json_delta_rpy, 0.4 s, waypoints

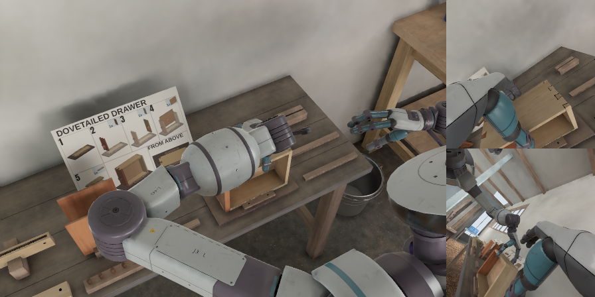R 505 -229 266, 35 74 -57, 17 55 82, 110, tips 21 -8 153, 30 123 155, 6 123 155. L 648 57 207, 2 2 -100, -100 1 -2, 102, tips 21 3 154, 30 -119 155, 6 -119 155. Base. Camera -43 493 1266, 56 -26 -79, -46 -89 -3

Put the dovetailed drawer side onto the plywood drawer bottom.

{"right": {"position": {"x": 0.2, "y": 0.0, "z": 0.2}, "thumb": {"thumb_x": 0.1, "thumb_y": 0.4, "thumb_z": 0.0}, "index": {"index_x": -0.1, "index_y": -0.1, "index_z": 0.0}, "middle": {"middle_x": 0.1, "middle_y": 0.1, "middle_z": 0.0}}, "left": {"position": {"x": -0.4, "y": 6.1, "z": 35.6}, "grip": 0.93, "thumb": {"thumb_x": 0.1, "thumb_y": 3.3, "thumb_z": 0.1}, "index": {"index_x": 0.0, "index_y": -4.3, "index_z": 0.0}, "middle": {"middle_x": 0.1, "middle_y": -3.8, "middle_z": -0.1}}}
